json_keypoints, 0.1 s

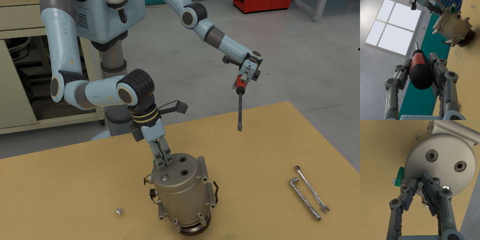R 567 -491 220, 27 2 -96, 79 -58 21, 8. L 638 -84 253, 11 -98 14, -22 -17 -96, 30. Camera 851 -938 824, -35 67 -65, 88 47 1
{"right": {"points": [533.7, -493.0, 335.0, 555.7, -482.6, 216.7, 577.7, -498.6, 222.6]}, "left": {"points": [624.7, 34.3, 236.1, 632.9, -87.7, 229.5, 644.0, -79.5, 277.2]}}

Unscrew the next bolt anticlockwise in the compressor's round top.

{"right": {"points": [533.7, -492.3, 336.4, 554.1, -489.0, 217.4, 579.5, -490.6, 224.7]}, "left": {"points": [624.5, 34.4, 236.1, 636.0, -85.2, 243.7, 640.7, -81.7, 263.9]}}
